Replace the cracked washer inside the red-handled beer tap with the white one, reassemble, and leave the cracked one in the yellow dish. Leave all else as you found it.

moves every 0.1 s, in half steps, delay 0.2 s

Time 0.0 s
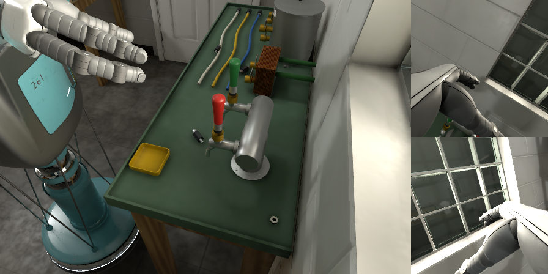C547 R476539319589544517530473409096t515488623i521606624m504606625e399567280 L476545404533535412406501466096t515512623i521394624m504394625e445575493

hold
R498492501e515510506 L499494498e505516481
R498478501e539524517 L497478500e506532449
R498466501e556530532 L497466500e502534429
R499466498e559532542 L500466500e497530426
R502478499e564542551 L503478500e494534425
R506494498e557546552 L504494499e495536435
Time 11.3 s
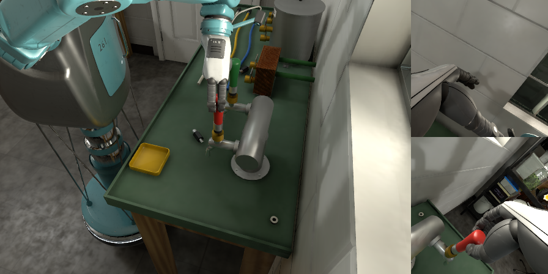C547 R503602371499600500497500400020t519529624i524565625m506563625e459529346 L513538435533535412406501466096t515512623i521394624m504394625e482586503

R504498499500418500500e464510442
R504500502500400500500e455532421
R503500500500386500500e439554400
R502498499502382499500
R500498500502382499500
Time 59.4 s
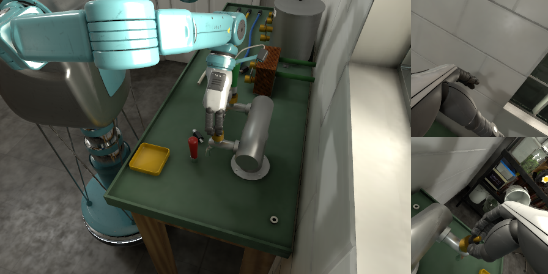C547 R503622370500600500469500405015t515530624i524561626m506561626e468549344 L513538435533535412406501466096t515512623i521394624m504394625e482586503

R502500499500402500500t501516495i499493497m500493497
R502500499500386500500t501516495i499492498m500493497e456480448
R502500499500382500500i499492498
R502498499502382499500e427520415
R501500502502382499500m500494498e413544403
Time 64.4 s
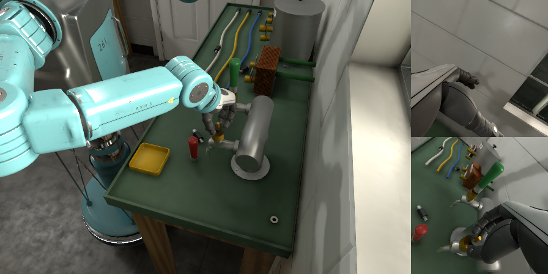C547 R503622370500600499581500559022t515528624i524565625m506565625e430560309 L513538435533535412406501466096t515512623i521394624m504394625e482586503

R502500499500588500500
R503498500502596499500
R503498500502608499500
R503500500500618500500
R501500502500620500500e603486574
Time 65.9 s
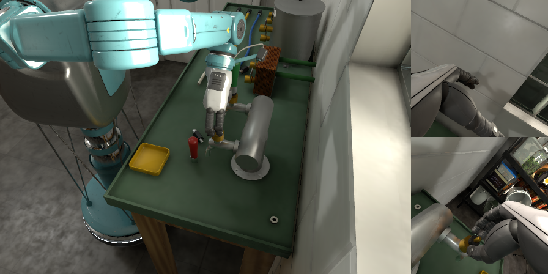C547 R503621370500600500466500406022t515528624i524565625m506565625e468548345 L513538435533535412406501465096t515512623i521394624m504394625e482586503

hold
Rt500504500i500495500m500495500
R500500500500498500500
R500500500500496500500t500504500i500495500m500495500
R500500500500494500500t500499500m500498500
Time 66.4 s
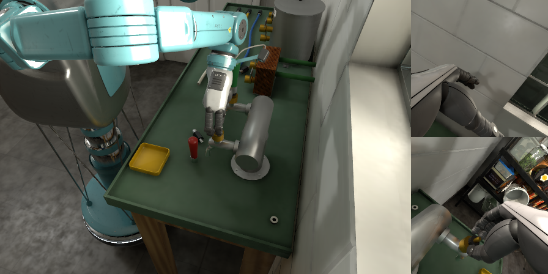C547 R503621370500600500466500406016t515530624i524562625m506562625e468548345 L513538435533535412406501465096t515512623i521394624m504394625e482586503

R500500500500486500500t501505498i499498499m500498498
R500500500500470500500t501512496i499495498m500495497
R500500500500434500500t501517495i498494498m500493497
R500500500500402500500t500513496i499495498m500495498e469482461
R500500500500386500500t500510498i499496499
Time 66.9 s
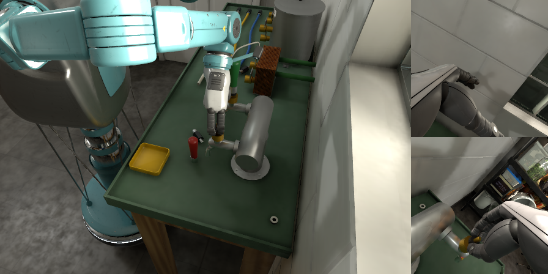C547 R503621370500600500493500400012t516532623i524559625m506561624e466547342 L513538435533535412406501466096t515512623i521394624m504394625e482586503

R499500498500382500500t500511497i499495499m500494498
R500500500500382500500t500513496i499494498e427520412
R500500500501382502500t500514495m500493497e414546405
R500500500501382502500t500516495i499492497m500492497
R499500498500384500500i499493498
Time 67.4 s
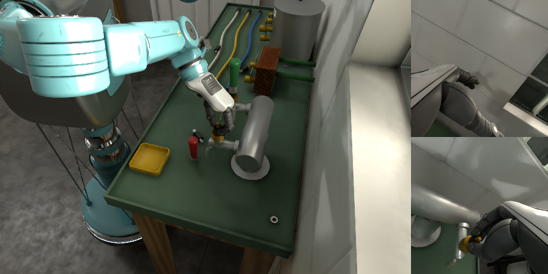C547 R503621371499600500585501447012t515533624i523559625m506561625e449550322 L513538435533535412406501466096t515512623i521394624m504394625e482586503

R500500500500394497500
R502500499502408499500
R500502497501416502500e465506485
R502502499500420500500
R502500499500424500500e495518494
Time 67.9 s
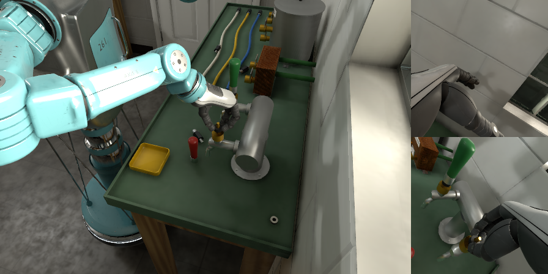C547 R503621370499600500590501544012t515533624i524559625m507561625e431556310 L513538435533535412406501465096t515512623i521394624m504394625e482586503

R502500499500424500500e509534498 Le500498500
R502500499500420500500e522540505 Le500498500
R502500499499414498500e536536513
R501502502499406498500
R501502502500394500500
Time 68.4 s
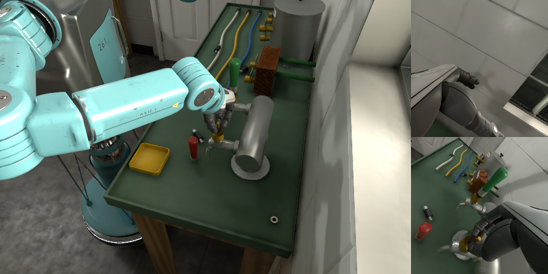C547 R503621370500600500544500590012t515533624i524559625m507561625e435564311 L513538435533535412406501465096t515512623i521394624m504394625e482586503

R501500502498384501500
R501500502498380501500
R501500502498378501500e590502574
R501500502498378501500e585490581
R501498502497380500500
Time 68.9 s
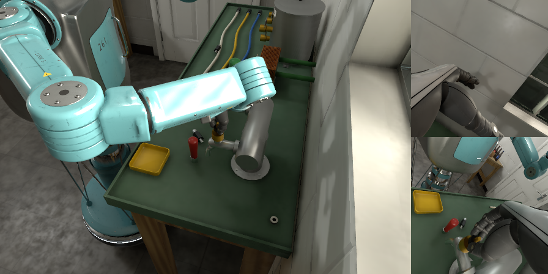C547 R503621370501600501445500584012t516533624i524559625m507561625e456567325 L513538435533535412406501465096t515512623i521394624m504394625e482586503

R500498503497380500500e557486572
R500496503497392500500e544472562
R500494500496422501500
R500494500496454501500e510480523
R500498500498478501500
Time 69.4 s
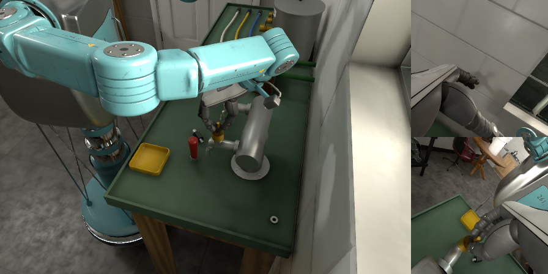C547 R503620370500600501400500499012t515533624i524559625m507561625e468562340 L513538435533535412406501465096t515512623i521394624m504394625e482586503

R500498500498494501500t500511497i499495498m499493497
Rt500509497i499496498
Rt500510497
R500496500i499496499
R500484500
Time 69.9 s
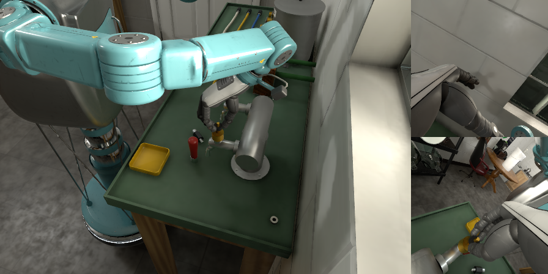C547 R503620370500600500400500494012t515532624i524559625m506561625e469561342 L513538435533535412406501465096t515512623i521394624m504394625e482586503

R498468501e498478501
R498452501500504500500e494458502
R500434500500516500500e493456501
R499418498500536500500e484460492
R498408494500554500500t501512496
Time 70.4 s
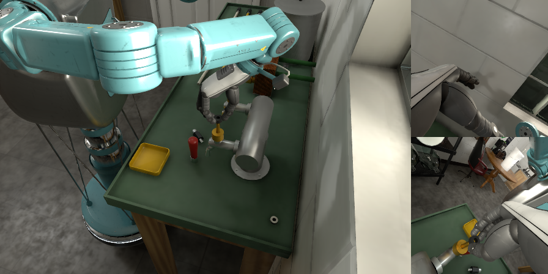C547 R503608370500600500400500502012t515532624i524559625m506561625e468554342 L513538435533535412406501465096t515512623i521394624m504394625e482586503

R495406491500568500500
R493410491500574500500t501513496i499495498m500492497
R489412486500576500500t501514496i499494498e459466461
R485426478501570502500t501515495i499493498m499491496e452476456
R479456471501558502500i499494498
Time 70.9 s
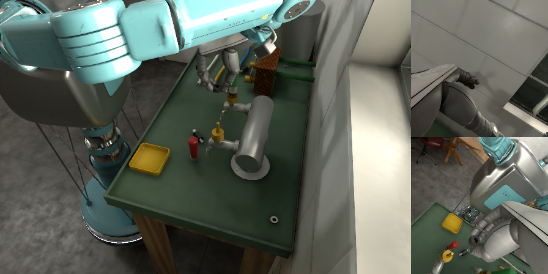C547 R502585368501600500418501557012t515533624i524559625m506561625e459544334 L513538435533535412406501465096t515512623i521394624m504394625e482586503

R477494467500552500500
R477536467500558500500
R479566471500568500500
R482584474501574502500e420542438
R487590480501578502500e416542446
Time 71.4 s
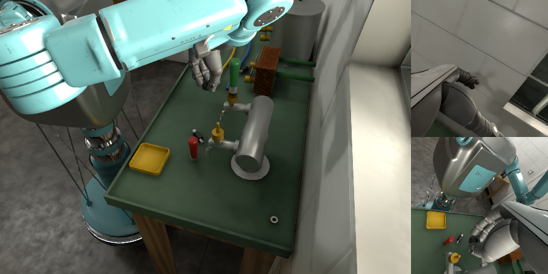C547 R496589359501600500468500595011t514533624i524559625m505560625e443549318 L513538435533535412406501466096t515512623i521394624m504394625e482586503

R490590485500578500500
R492590486500578500500
R493592488500578500500
R493592491500578500500
R494592492499578498500
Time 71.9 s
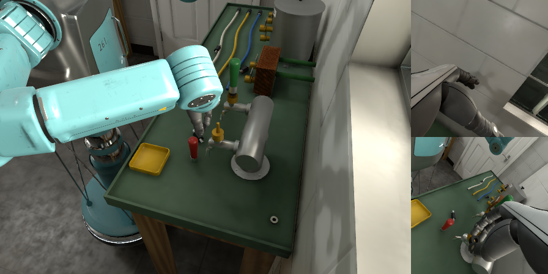C547 R493612356499600500533501594011t514533624i524559625m505560625e422561307 L513538435533535412406501466096t515512623i521394624m504394625e482586503

R495592494499576498500
R498588494502574499500
R498584494502572499500
R496580495499568498500
R498578497499566498500e520520502 Le500498500
